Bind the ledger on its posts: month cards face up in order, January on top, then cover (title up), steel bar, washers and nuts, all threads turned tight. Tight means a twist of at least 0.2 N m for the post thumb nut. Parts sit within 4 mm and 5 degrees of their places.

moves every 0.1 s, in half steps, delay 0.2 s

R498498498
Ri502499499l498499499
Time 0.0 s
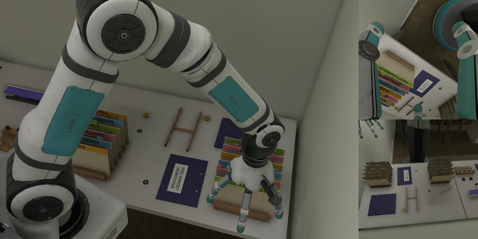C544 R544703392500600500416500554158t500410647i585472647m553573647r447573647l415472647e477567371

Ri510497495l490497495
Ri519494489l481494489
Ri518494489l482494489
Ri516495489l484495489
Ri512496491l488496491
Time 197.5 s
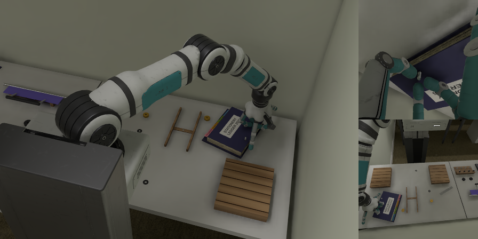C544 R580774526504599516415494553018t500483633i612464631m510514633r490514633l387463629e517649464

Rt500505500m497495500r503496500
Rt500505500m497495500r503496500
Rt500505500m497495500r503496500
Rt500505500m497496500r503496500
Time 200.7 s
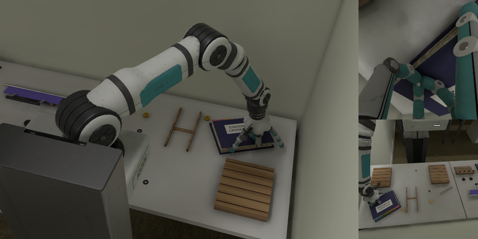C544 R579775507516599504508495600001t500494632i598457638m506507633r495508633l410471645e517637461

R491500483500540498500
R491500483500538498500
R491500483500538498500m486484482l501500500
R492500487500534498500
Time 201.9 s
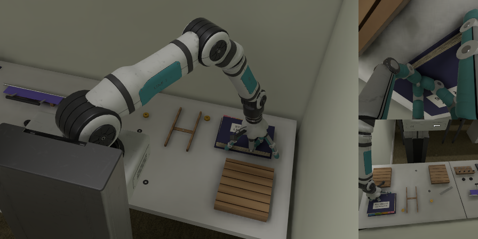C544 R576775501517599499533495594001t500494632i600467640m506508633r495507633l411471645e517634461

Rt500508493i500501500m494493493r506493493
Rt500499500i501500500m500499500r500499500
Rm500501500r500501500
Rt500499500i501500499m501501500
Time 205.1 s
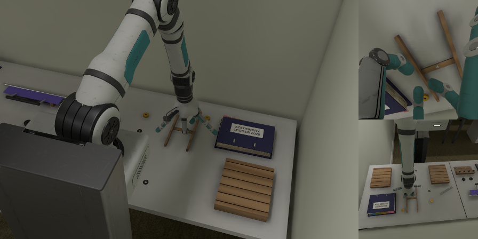C544 R506767520510600500512499599033t500476633i611464631m514520633r486520633l388464630e482613478

R400502523499490504500
R402500523499490506500
R405500525501492506500
R405502525501492504500
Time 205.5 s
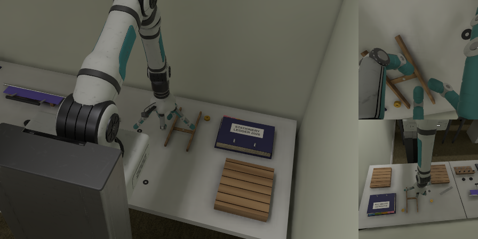C544 R484767525507600500504499600033t500476633i611464630m514520633r486520633l388464630e469613483

R402502523501490504500
R402500523499490504500
R402500523499492504500
R403500525501492504500
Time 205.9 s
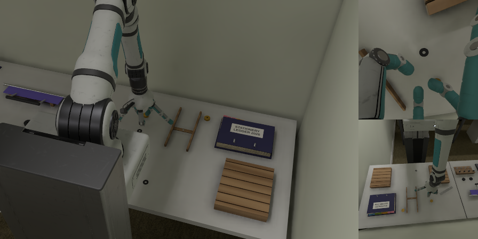C544 R462768531505600500498500600033t500476633i612464630m514520633r486520633l388464630e456614485

R404500523501490504500
R404500523501490506500
R405502525501490506500
R405502525499492504500
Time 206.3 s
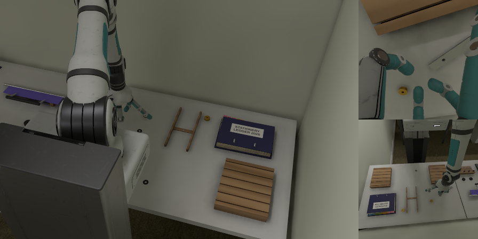C544 R440769537502600500491500600033t500476633i612464630m514520633r486520633l388464630e443617487

R426516517499494504500
R457534511500496502500
R482538503500498502500
R496528499
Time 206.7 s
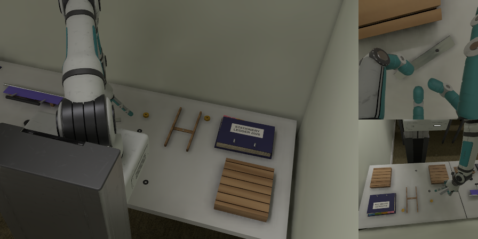C544 R424773541500600500486500599033t500476633i612464630m514520633r486520633l388464630e434624488

R502514498
hold
hold
hold
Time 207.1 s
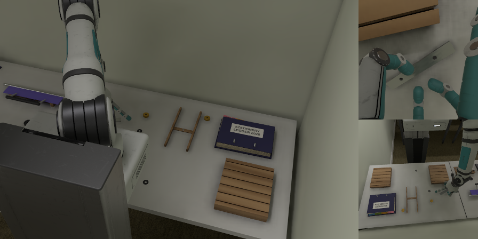C544 R423777541500600500486500599033t500476633i612464630m514520633r486520633l388464630e434627489

hold
hold
R502496498
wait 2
R502506498
R504516497500498500500
R503526495
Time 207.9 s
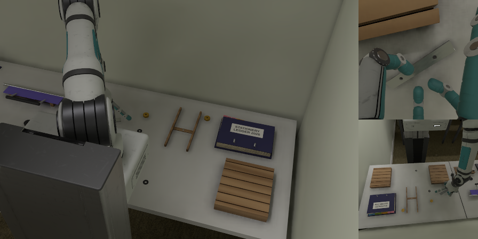C544 R424777541500600500486500599033t500476633i612464630m514520633r486520633l388464630e434627490

R503530495
R502522498
R502512498
hold
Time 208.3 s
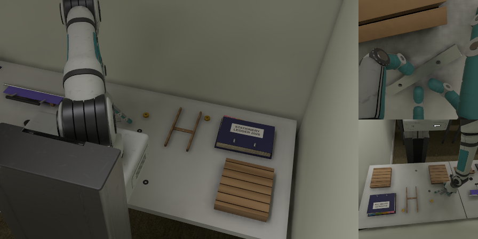C544 R424783541500600499485501599033t500476633i612464630m514520633r486520633l388464630e434633491

hold
Rt500501500i501499499m499499500r500499500l499500499
Rt500505500m497496500r502496500
hold
Rt500504500i501500499m497496500r503496500
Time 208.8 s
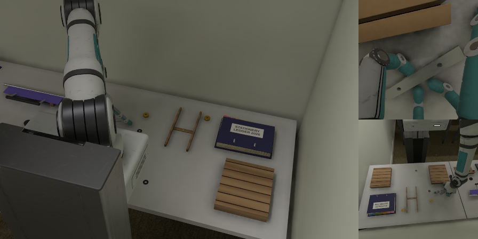C544 R424784541500600500485500599032t500476632i612464630m514519632r486520632l389464631e434633491

Rt500504500m497496500r503496500
Rt500499500m501500500
Rt500501499m500499499r501499499
Rt500505496i499500501m498496496r502497496l501500500
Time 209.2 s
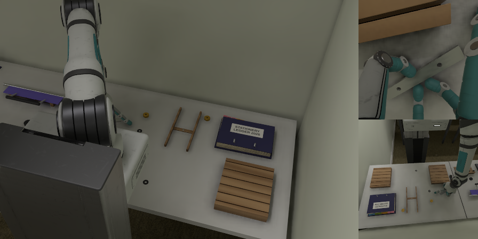C544 R424784541500600500485500599022t500481633i611464631m511516633r489516633l389464631e434633491

Rt500509494i496501503m495494495r503494495l503501503
Ri493502506m495493495l506502505
Ri493502505l507502505
Ri494502505m497492495r503493495l508502506
Ri494502505l506502505
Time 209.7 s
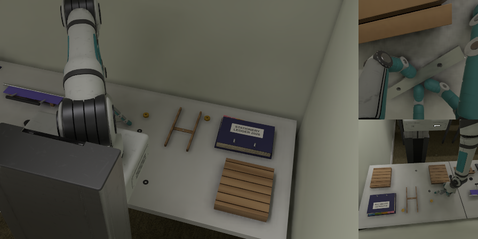C544 R424784541500600499485500599021t500481632i608465634m509516632r490516632l392465633e434633491

R502494498t500509494i494502505l506502505
R502486498
R502470498i494502504m499492496l507502505
R504454497
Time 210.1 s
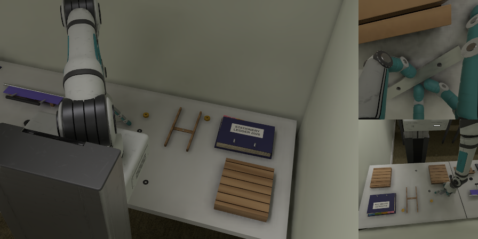C544 R424783541500600499485501599021t500481632i605466637m509515632r490515632l395466636e434632491

R519444495
R543446489502502500500i496501502r502492496l503501502
R570464481500506500500i494502503l504501502
R591482474500508500500
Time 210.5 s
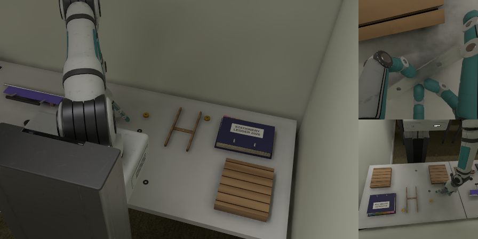C544 R427774540500600500485500599021t500481632i599468640m509515632r490516632l401468640e437622488

R601492472500508500500i494502503
R601492472500508500500i494502503m500492495r501492495l503501502
R601492472500508500500l504501502
R601492472500508500500
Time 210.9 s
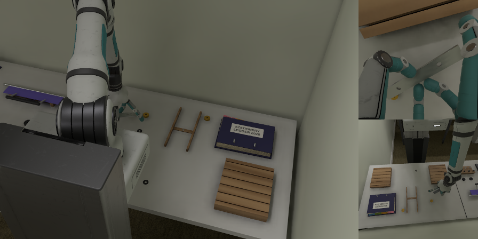C544 R447770535499600500491500600021t500481632i593470643m509515632r490515632l405469642e450617487

R601492472500508498500
R599492473500508498500m500492496l502501501
R599494473500510500500
R601492472500510500500
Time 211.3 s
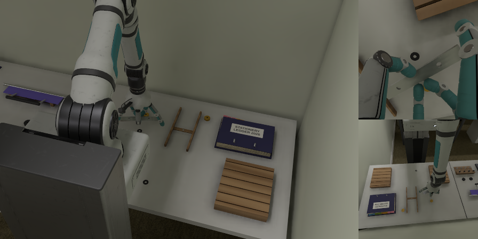C544 R469769530499600500497500600021t500481633i589471645m509515632r490515632l409470644e464614485

R601492472500508498500
R601492472500508498500t500510492m501491496r500492495l501500500
R601492474500508500500
R601492472500508500500
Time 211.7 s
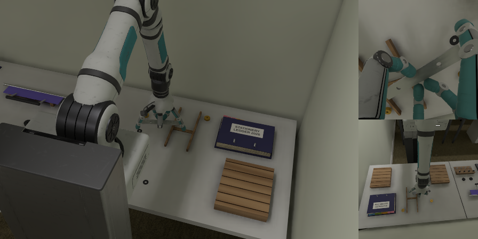C544 R491768524499600500503500600021t500481633i589471645m509515632r490515632l410471645e478614480

R599492471500508498500
R599492473500508498500
R599492473500508500500
R599494473500508500500m502491496r499492496
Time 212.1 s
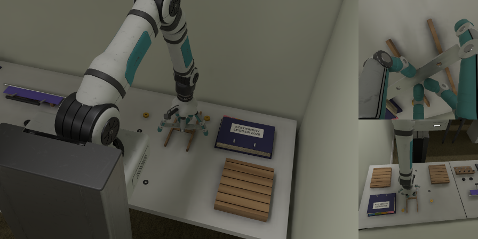C544 R513766518499600500510500600021t500481633i589471645m509515632r490515632l410471645e491614474

R599494473500508498500
R599492473500508498500
R599490473500508498500
R599492473500510500500
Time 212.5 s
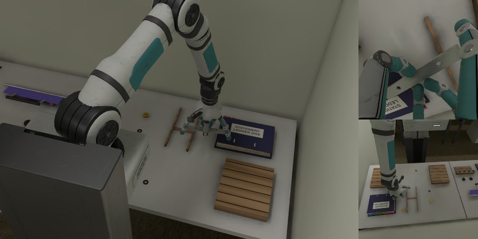C544 R535765512499600500516500599021t500480633i589471645m510514632r490514632l410471645e502618468

R599494473500508500500
R595494475500508498500
R578506480500506498500
R554518484500504498500
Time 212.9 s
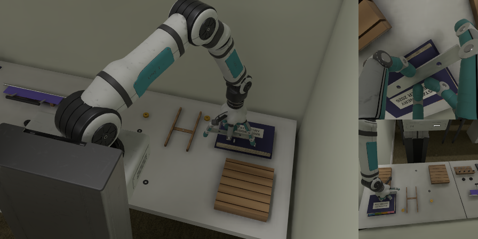C544 R557764507499600500522500598021t500480633i589471645m511514632r489514632l410471645e512623462

R525518490
R506512499
R498506500
hold
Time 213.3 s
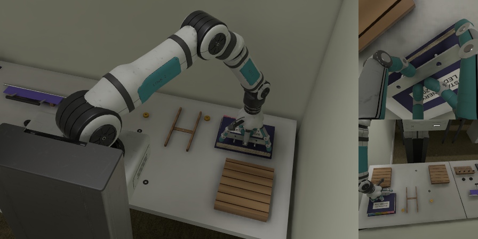C544 R568768504499600500525500597021t500480633i589471645m511514632r489514632l410471645e515629460

Rm502492496r499493497l501500500
hold
hold
R498498498
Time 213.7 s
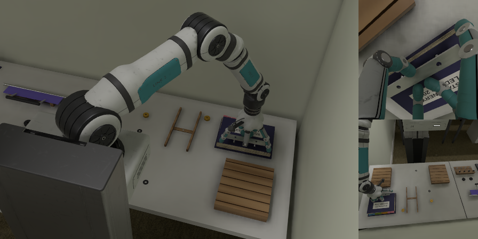C544 R568769504500600500525500597021t500480633i589471645m511514632r489514632l411471645e515630461

R496498499
R494498499
Rt500511491r498493497
hold
hold
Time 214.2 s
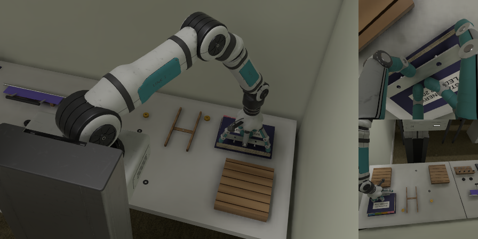C544 R567769504500600500525500597021t500480633i589471645m511514632r489514632l412471645e515629461

R498504500500502498500
R498510500499504494500
R498510500
R498508500
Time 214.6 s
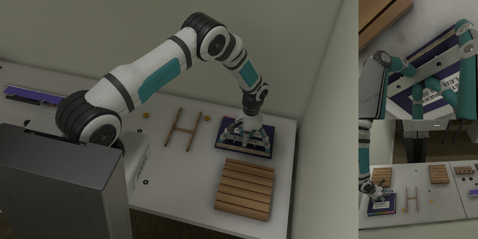C544 R567770504502600500526500597022t500480633i589471645m512514633r488514632l411471645e515630461

R500504498
hold
hold
hold
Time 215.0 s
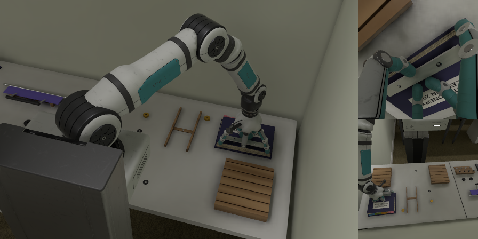C544 R567772504502600499526500596022t500480633i589471645m512514633r488514633l411471645e515631462

R498504498
R498512498m499492496r501493496
R498514498
R498510500t500509493m499494497r501495497
R498504498t500503498m500498499r500498499
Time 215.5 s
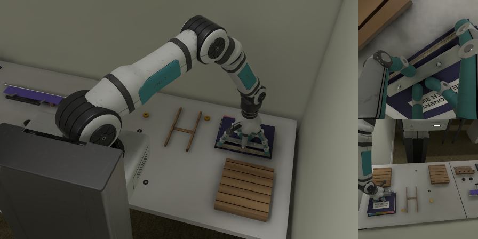C544 R567774504502600499526500596022t500481633i589471645m512514633r488514633l411471645e515633462

Rt500499500m500500499r499500500
Rm501501500r499501500
Rt500498500
Rt500498500i503499499m501502500r499502500l497499499
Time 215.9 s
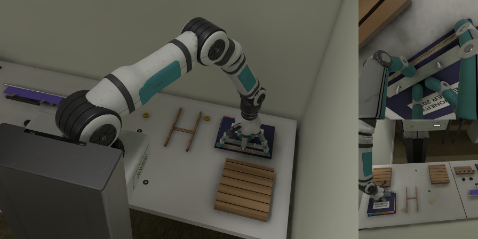C544 R567775504503600499526500596023t500480633i589471645m512514632r487515633l411471645e515634462

Rt500497500i512496493m502504500r499503500l487496493
Ri513496492m501503500r499503500l484495491
Ri513496492l484495490
Ri512496491m500501500l487496490
Ri510497493r500501500
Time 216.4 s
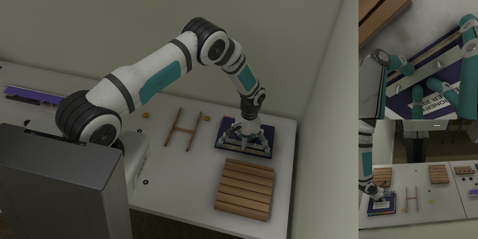C544 R567775504502600499526500596030t500477633i599468639m514518633r486518633l399467638e515634462

R498490498i508498493l495499495
R498478498l497499497
R487460494500498500500
R470450486500496500500
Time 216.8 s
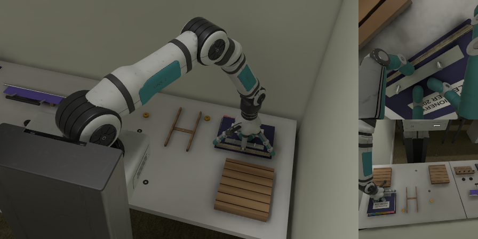C544 R567774504502600499526500596031t500476633i611464631m514518633r486519633l389464630e515632462

R439466473500490500500
R413490461500486500500
R402502454500486502500l499500500
R400502455498486502500
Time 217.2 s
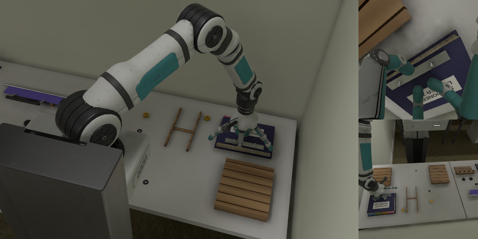C544 R558766500503600500521500598031t500476633i612464629m514518633r486519633l388463629e511619461

R400502455498486502500
R400502455500484502500
R402502454500484502500
R402502454500486502500
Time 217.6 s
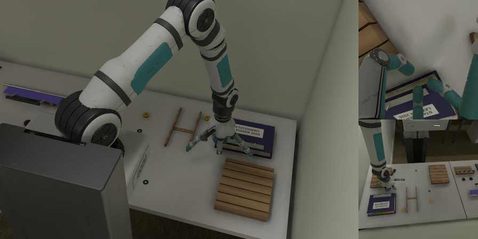C544 R536767491502600500510500599031t500476633i612464629m514518633r486519633l387463629e504610461

R402502454500486502500
R404502456500486500500
R422500463500488500500
R439500473500490502500
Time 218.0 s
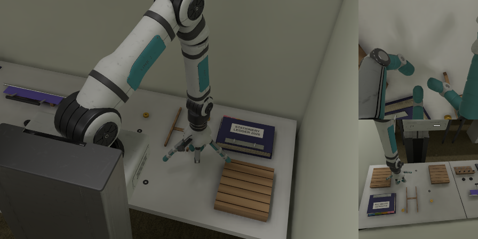C544 R514768481501600500499500600031t500476633i612464629m514518633r486519633l387463629e497605464

R448502476500492502500
R445502474500492502500
R428502466498490500500
R410502457498486500500
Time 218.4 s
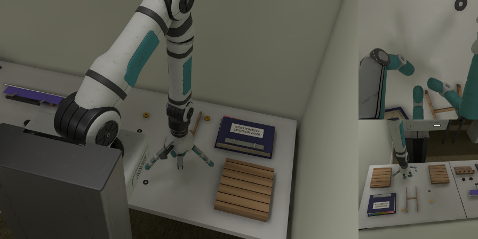C544 R500768475501600501491499600031t500476633i612464629m514518633r486519633l387463629e493604466

R402502452500486500500
R407508458500486502500
R432526468500490502500
R460540480500494502500
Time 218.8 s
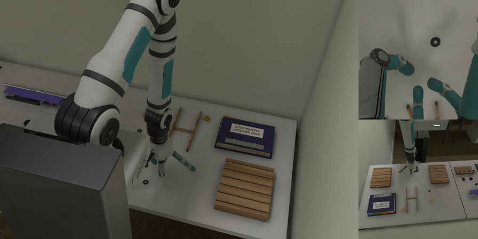C544 R481769466501600500482500598031t500476633i612464629m514518633r486519633l387463629e482605473

R484536490
R497524496
hold
hold
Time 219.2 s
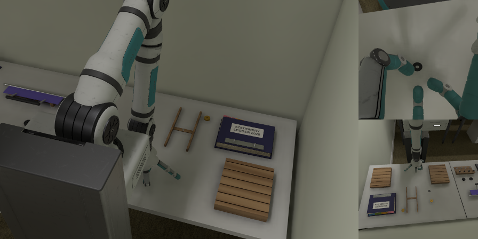C544 R473776463500600500477500597031t500476633i612464629m514518633r486519633l387463629e480614480

R500498498
R500500498
R500502498
R502508498
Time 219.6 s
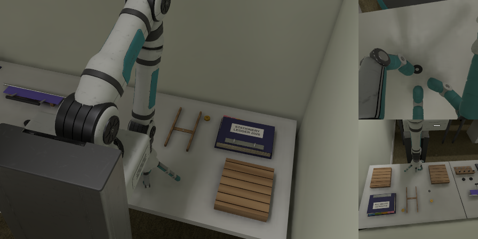C544 R473777463500600500478500597031t500476633i612464629m514518633r486519633l387463629e480615480

R502518498
R502526498
R502530498
R502522500
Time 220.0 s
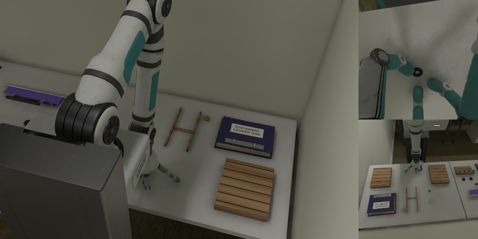C544 R473781463500600500478500597031t500476633i612464629m514518633r486519633l387463629e481619481

R500512498
hold
hold
Rt500503501m498498501r502498501
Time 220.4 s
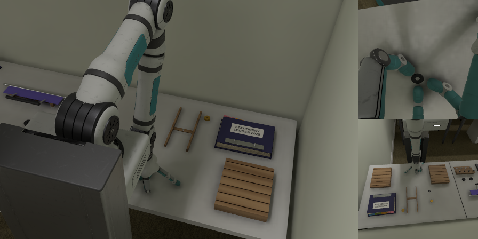C544 R473784463500600500478500597030t500477632i612464629m514518632r486518632l387463629e482622483

Rt500504501m497497501r503497501
hold
Rt500504501m497497501r503497501
Rt500504501m497497501r503497501
Rt500504501m497496501r502497501
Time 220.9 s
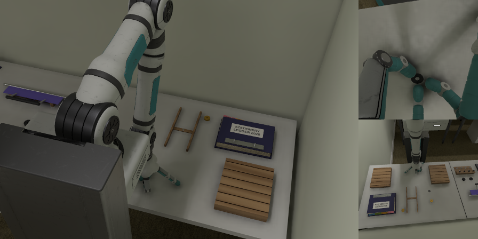C544 R473784463500600500478500597022t500481632i612464629m511515632r489515632l387463629e482622483

Rt500504501m498496501r502496501
Rt500499500m501500500r499500500
Rt500501499i499500501m500499499r501499499l501500501
Rt500502498i496501503m499499498r501498498l505501504
